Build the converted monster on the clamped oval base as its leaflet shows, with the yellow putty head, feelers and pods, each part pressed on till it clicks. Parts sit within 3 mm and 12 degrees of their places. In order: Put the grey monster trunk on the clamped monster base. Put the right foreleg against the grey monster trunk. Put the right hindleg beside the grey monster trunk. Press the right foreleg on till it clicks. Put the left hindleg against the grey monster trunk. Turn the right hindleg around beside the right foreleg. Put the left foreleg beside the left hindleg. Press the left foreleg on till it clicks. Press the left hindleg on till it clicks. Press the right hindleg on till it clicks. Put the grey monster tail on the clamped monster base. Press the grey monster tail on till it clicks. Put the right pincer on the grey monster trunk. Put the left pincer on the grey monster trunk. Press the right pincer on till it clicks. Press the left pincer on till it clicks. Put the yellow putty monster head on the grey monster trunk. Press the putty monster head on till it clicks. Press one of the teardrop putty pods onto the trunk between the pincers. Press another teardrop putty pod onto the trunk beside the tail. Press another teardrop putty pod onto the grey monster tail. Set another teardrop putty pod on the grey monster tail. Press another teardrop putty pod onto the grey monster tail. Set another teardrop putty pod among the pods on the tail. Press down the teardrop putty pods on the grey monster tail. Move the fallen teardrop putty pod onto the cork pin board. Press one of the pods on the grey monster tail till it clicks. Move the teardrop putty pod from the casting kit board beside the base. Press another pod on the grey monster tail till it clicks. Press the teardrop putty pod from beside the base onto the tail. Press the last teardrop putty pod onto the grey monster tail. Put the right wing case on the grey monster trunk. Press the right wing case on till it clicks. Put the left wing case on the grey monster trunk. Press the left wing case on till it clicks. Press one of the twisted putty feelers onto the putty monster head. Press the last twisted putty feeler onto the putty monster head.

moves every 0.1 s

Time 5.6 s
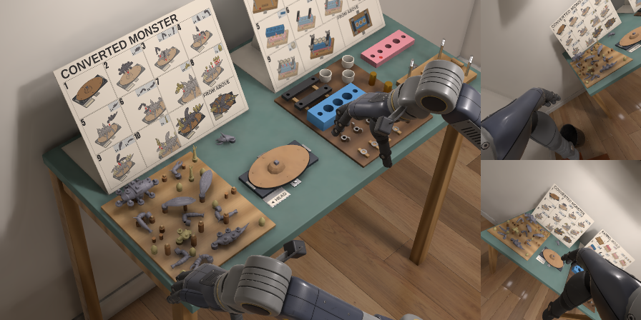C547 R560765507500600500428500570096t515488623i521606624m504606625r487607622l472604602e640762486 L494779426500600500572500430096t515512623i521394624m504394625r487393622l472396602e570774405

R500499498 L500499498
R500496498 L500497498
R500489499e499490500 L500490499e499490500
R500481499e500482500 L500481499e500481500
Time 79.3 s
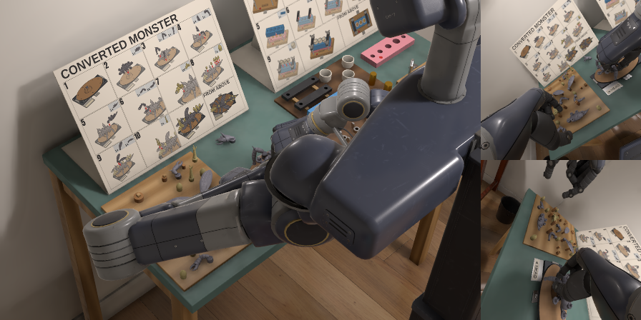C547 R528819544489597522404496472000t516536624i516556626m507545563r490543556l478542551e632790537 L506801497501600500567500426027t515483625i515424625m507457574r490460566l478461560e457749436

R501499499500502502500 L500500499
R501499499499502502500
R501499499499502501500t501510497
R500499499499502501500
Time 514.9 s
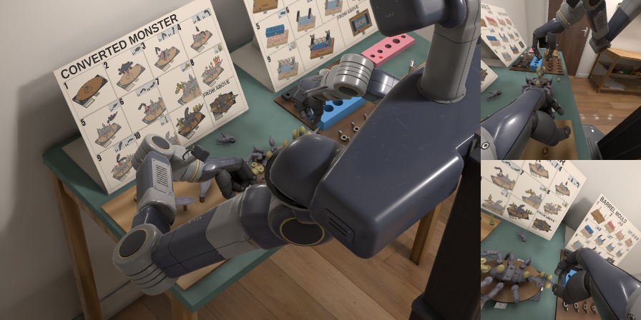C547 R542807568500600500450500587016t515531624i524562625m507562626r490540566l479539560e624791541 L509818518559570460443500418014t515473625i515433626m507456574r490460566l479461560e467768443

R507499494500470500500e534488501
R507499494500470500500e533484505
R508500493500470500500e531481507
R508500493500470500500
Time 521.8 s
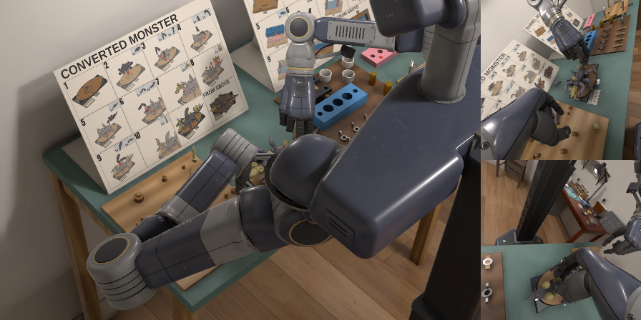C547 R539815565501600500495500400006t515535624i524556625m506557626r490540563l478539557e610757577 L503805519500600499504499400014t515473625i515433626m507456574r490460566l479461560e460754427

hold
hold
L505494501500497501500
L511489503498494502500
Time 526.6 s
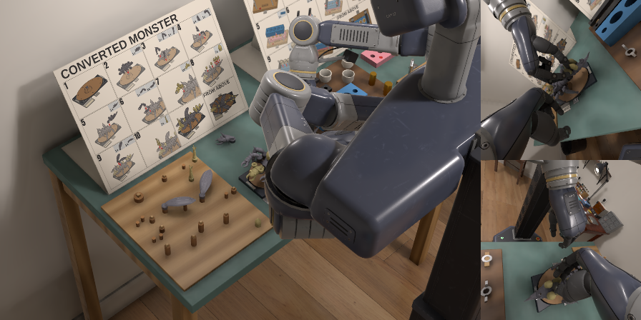C547 R539817565497600500495500400008t515534625i524556625m506557625r490541562l478539556e611759576 L549819538473592470585508449014t515473625i515433626m507456574r490460566l479461560e521742511

Rt500497500m500503500
Rt500498500
hold
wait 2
R500498499
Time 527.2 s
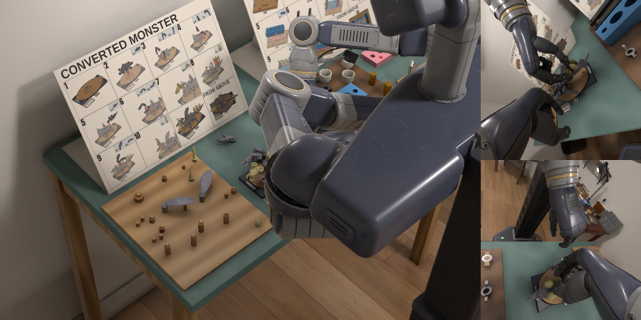C547 R539818565497600500495500400012t515532624i524558625m506560625r490541562l478539556e611759576 L549819538473592470585508449014t515473625i515433626m507456574r490460566l479461560e521742511

R500497499
R500496498
R500496498t500501500i500502500m500501500r500500501l500500501
Rr500500502l500500502
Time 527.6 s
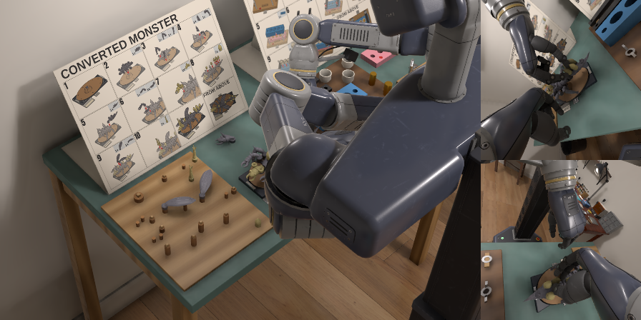C547 R539816565497600500495500400013t515532624i524559625m506560625r490541562l478539557e612758576 L549819538473592470585508449014t515473625i515433626m507456574r490460566l479461560e521742511

hold
Rt500501500r500500502l500500502
hold
Rr500499501l501500501
Rr500499501
hold
R499500498
hold
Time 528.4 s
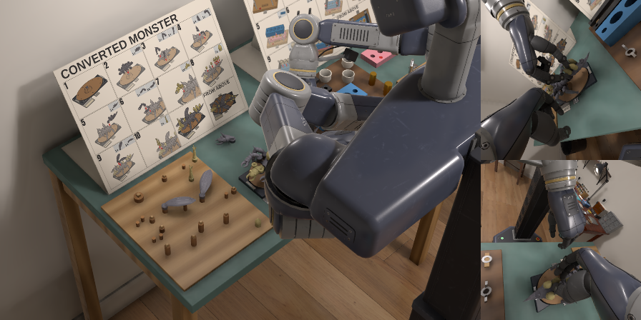C547 R539816565497600500495500400012t515533624i524560625m506561625r491540565l479539559e611758576 L549819538473592470585508449014t515473625i515433626m507456574r490460566l479461560e521742511

hold
hold
Rt500505500i500495500m500495500
hold
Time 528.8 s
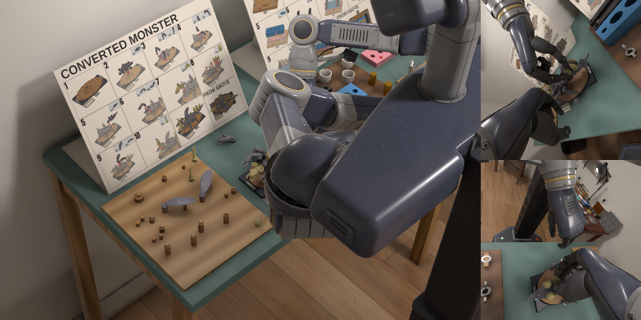C547 R539817565497600500495500400008t515535625i524558626m506558625r491540565l479539559e611758576 L549819538473592470585508449014t515473625i515433626m507456574r490460566l479461560e521742511

Rt500505500i500495500m500495500
Rt500500499i499494500m500495500
Ri499499500m500497500
Rt501513496i498495498m500496498l500500499
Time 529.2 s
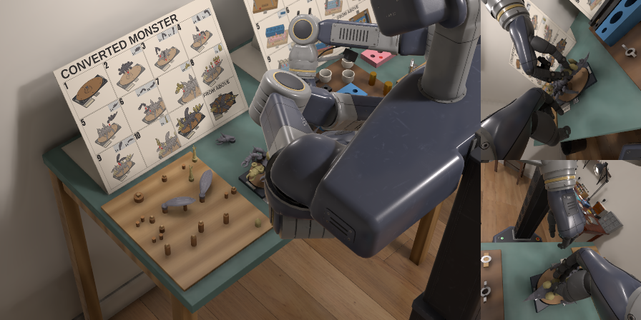C547 R539816565497600500495500400005t515534625i524554626m506554626r491540565l479539559e611758576 L549819538473592470585508449014t515473625i515433626m507456574r490460566l479461560e521742511

Rt503525491i498492496m499493495r500500497l500500497
Rt504532486i497487494m499489493
Rt503529487i497486493m499487492
Rt503526488i497484493r499500497l501501498
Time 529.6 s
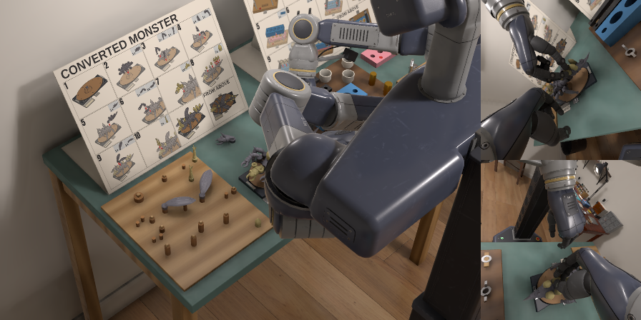C547 R539816565497600500495500400000t515540623i523556626m506555625r491540563l479539557e611758576 L549819538473592470585508449014t515473625i515433626m507456574r490460566l479461560e521742511

Rm499486492l501501498
Ri496485494r500500497l501501498
Rt503523490i496491496m501490495r500501497l500500498
Rt503514494i498497499m502499500l500500498
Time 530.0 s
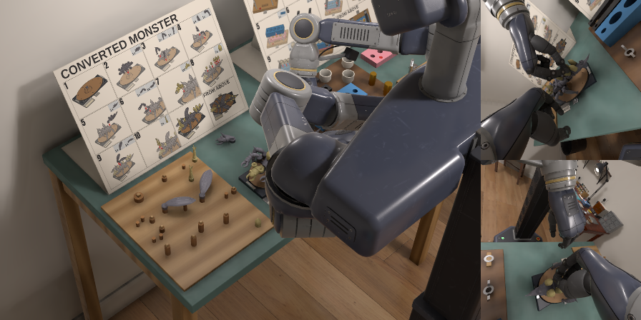C547 R539816566497600501494500400000t514546622i523549623m504548622r490541559l479540554e612758576 L549819538473591470585508448014t515473625i515433626m507456574r490460566l479461560e521742511

Rt503509497i499498499m502501501l500501498
R498502495t502503499i499500500m501501501r500501500l500501500
R499504495t501501500i500501500m501502501r500501502l500500501
R499505495r500500503l500499502
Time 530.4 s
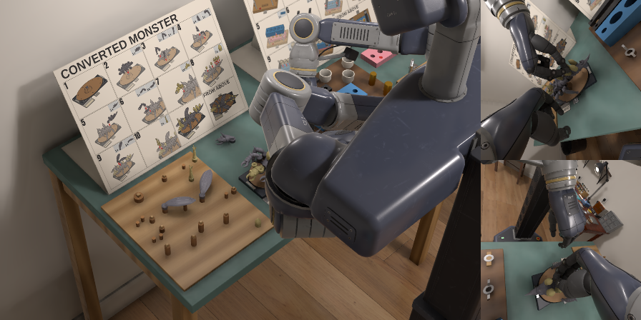C547 R539816566497600501494500400000t515544623i524550623m505549622r490542559l478541554e612758576 L549819538473592470585508449014t515473625i515433626m507456574r490460566l479461560e521742511

R498507495l501499502
R499509495m501503502r500499502l501499502
R499510495
R499512495l500500501
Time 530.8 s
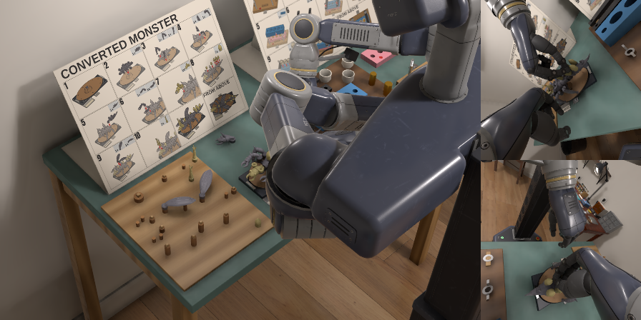C547 R539817566496600500494500400000t515544623i524549623m505548621r490541562l479539556e611758576 L549819538473592470585508449014t515473625i515433626m507456574r490460566l479461560e521742511

R498513495
hold
hold
hold
R499509496
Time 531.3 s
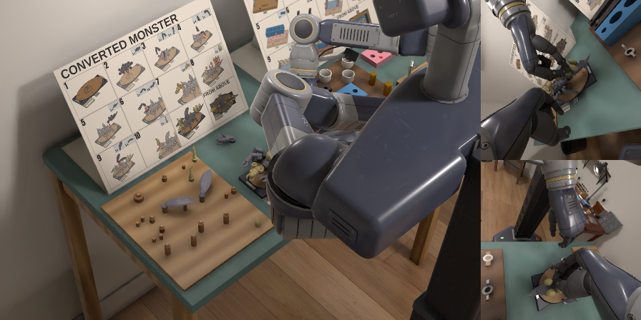C547 R539817566496600500494500400000t515543623i524549623m505548621r490541562l479540556e611759576 L549819537473592470585508449014t515473625i515433626m507456574r490460566l479461560e521742511

R499506496e499499500
R499503495l500500499
R499500495r500501499
Rr500501498l500501498
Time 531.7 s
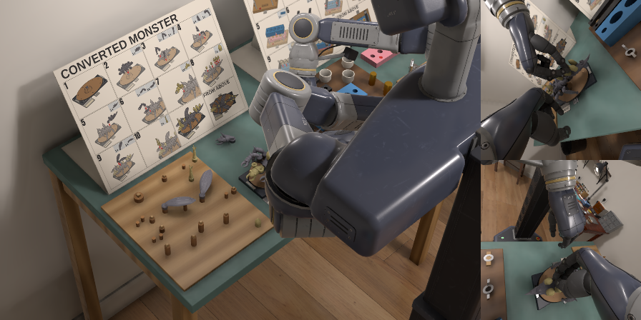C547 R539816566497600501494500400000t515544623i524550624m505549622r490541561l478540555e611758576 L549819538473592470585508449014t515473625i515433626m507456574r490460566l479461560e521742511

R499500494t501502499i499501501r500501497
Rt501501500i499501501m501503502l500501498
hold
Rt501500500i499502501m501504502r499500500l501500500
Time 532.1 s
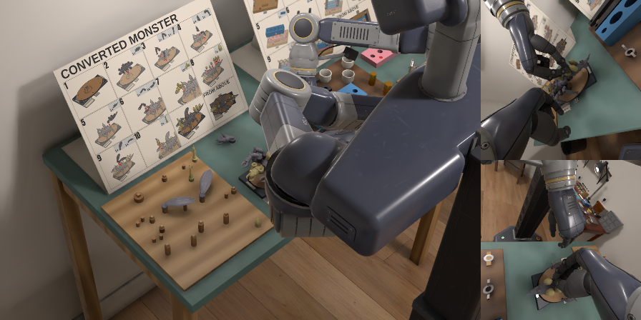C547 R539816566497600501494501400000t515543623i524550624m505548622r490542559l478541553e611757576 L549819538473592470585508449014t515473625i515433626m507456574r490460566l479461560e521742511

Rm501504502r500500501l501499501
Rr500500502 L499500498
Rl500499501
Rl500500501
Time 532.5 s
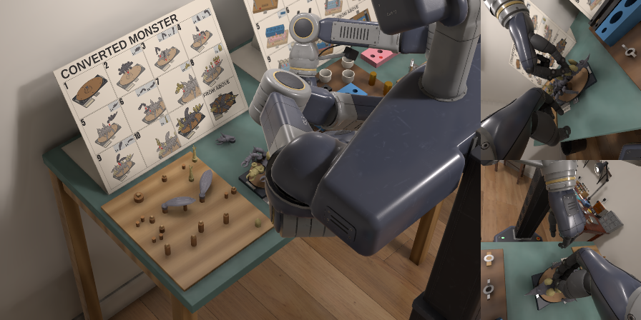C547 R539816566497600501494501400000t515543623i523550624m506548622r490542561l479540555e611757576 L549819538473592470585508449014t515473625i515433626m507456574r490460566l479461560e521742511

Rt500501500l500500501
R499500496t500501500r500499501
R499500497t500501500l500500501
R499499498t500501500
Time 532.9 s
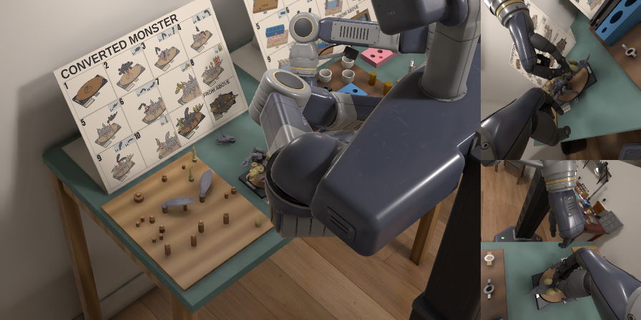C547 R539816566497600501494500400000t515543623i523551625m506548622r490541562l478540556e611757576 L549819538473592470585508449014t515473625i515433626m507456574r490460566l479461560e521742511

R499499498t500499500i500502500m500505503
R499498498i500501500
R499496498
R499495498
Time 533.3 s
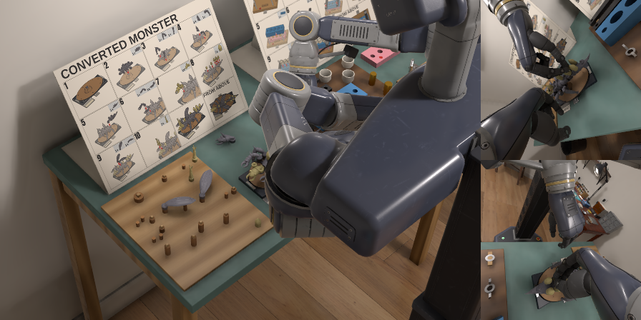C547 R539815567497600500495500400000t516542623i523552625m506550624r490541562l478540556e611757576 L549819538473592470585508449014t515473625i515433626m507456574r490460566l479461560e521742511

R500494497
R500493498
R500492499t501501500i500499500
R500491499
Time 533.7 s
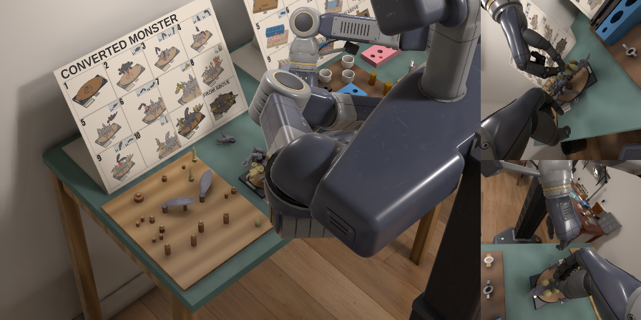C547 R539812566497600500495500400000t515542623i524552625m506553625r490541562l478540556e612756577 L549819538473592470585508449014t515473625i515433626m507456574r490460566l479461560e521742511

R500492499
hold
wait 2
R500500498r500500501
R500501497500500499500t501497500i500502500m501502500r500500502l501500501
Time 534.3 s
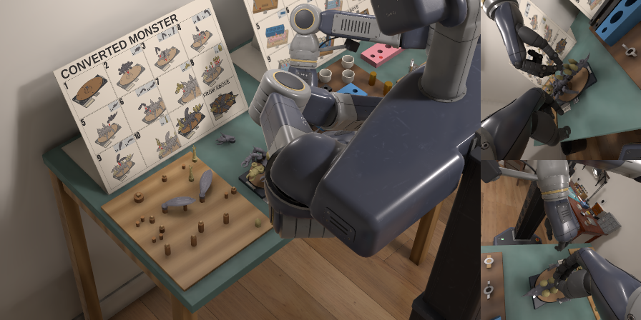C547 R539811566497600500495500400000t515542624i524552625m506553625r490541562l478540556e612756577 L549819538473592470585508449014t515473625i515433626m507456574r490460566l479461560e521742511

R500501497t500493500i500506500m501506500l500500502
R500501497500499498500t500491500i501508500m500507500r500500502
R500501497t500493501i500507501r500500502l500500502
R499501497500500499500t500496501r500500502
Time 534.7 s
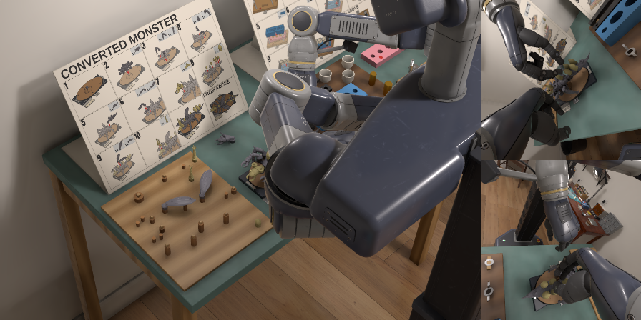C547 R539811565499600500496500400011t515534624i524560625m506560625r490540564l478540558e611756577 L549819538473592470585508449014t515473625i515433626m507456574r490460566l479461560e521742511

Ri500501500
Rl500499501
hold
R500500499
R500503499
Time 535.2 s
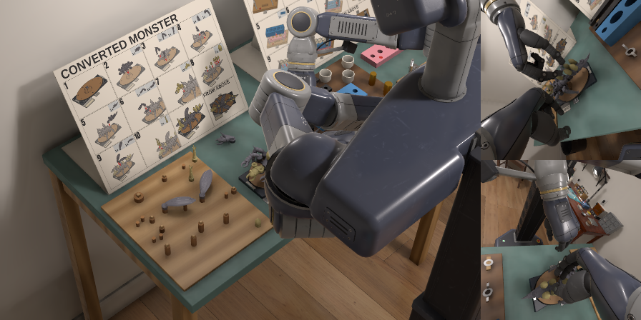C547 R539812565499600500495500400013t516532625i524561625m506560625r490540566l478539560e610756577 L549819538473592470585508449014t515473625i515433626m507456574r490460566l479461560e521742511

R500506499
R500507498
R500506498
R500505498
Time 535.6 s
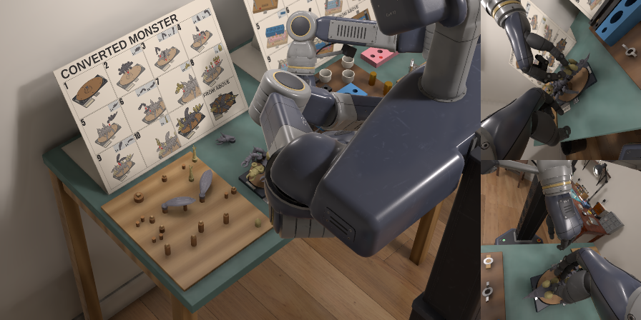C547 R539815565499600500495500400013t516532625i524561625m506560625r490540566l478539560e610757576 L549819538473592470585508449014t515473625i515433626m507456574r490460566l479461560e521742511

R500504499
R500503499
R500503499e498498502
hold
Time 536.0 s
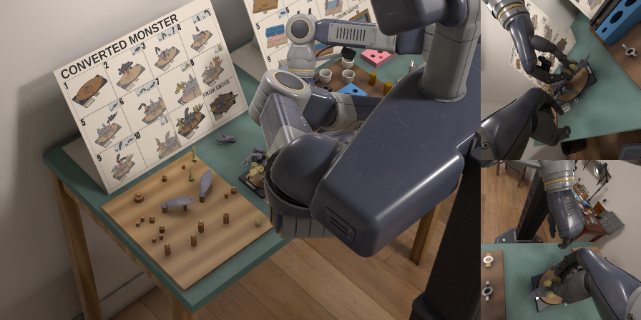C547 R539817565499600500495500400013t516532625i524561625m506560625r490540566l478539560e610758576 L549819538473592470585508449014t515473625i515433626m507456574r490460566l479461560e521742511

hold
Rt499500500
hold
Rt500504500i500496500m500497500
Rt500505500i500495500m500496500
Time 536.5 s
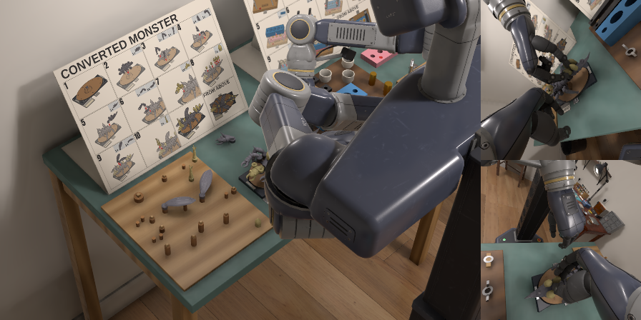C547 R539817565499600500495500400012t515533624i524560625m506560625r490540566l478539560e610757577 L549819538473592470585508449014t515473625i515433626m507456574r490460566l479461560e521742511

Rt500505500m500496500
Rt500505500i499495500m500495500
Rt500503499i499499500m500499500
Rt500504498i499499499m500499499r500500498l501501498
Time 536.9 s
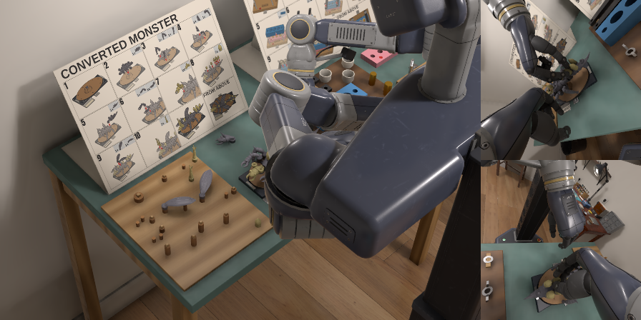C547 R539817565499600500495500400005t515536625i524556626m506557626r490540566l478539560e610757577 L549819538473592470585508449014t515473625i515433626m507456574r490460566l479461560e521742511

Rr500500497
Rl501500497
Rt500503499r500500498l500500498
hold
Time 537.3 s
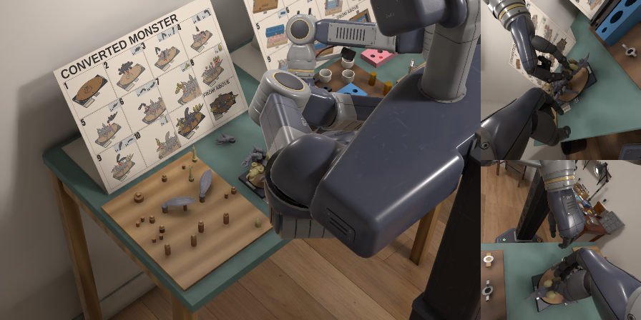C547 R539817565499600500495500400005t515537624i524557625m506558625r490540563l479539557e610757577 L549819538473592470585508449014t515473625i515433626m507456574r490460566l479461560e521742511

hold
R500501498t501509497i499495498m500495498
R500502498t502519492i498490496m500491495r499501498l500501499
R500503498t504529487i497485494m499486493r500500497l500501498
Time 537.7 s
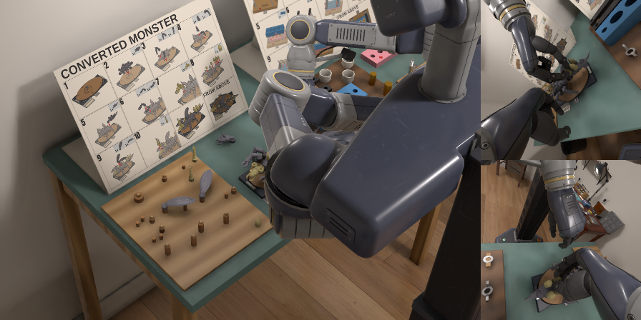C547 R539817565499600500495500400003t515538624i523556625m506557625r490541562l479540556e610757576 L549819538473592470585508449014t515473625i515433626m507456574r490460566l479461560e521742511

R500504499r500500497
R500506499m499487493r500501497l500501498
R500508498t503527487l500501498
R500509498r500501498l500501498
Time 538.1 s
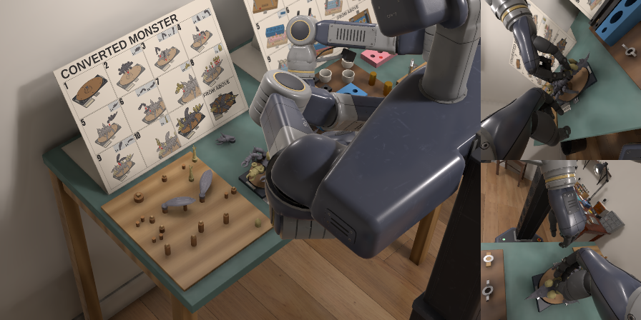C547 R539818565499600500495500400001t515539623i523555625m505555624r490542558l478541553e610758576 L549819537473592470585508449014t515473625i515433626m507456574r490460566l479461560e521742511

R500510498
Rr500501498l500500498
hold
R500509498500500499500
